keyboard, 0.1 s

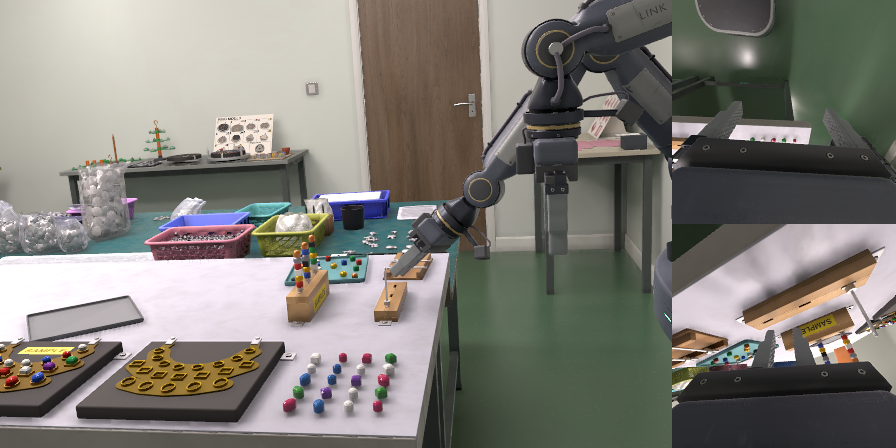R 94 382 1331, -71 68 18, -44 -24 -87, 23. L 258 218 873, 0 100 0, -24 0 -97, 110. Base. Camera 1297, -2 21 98, 100 8 0

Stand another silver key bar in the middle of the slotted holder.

R> d2 w18 k3 e3
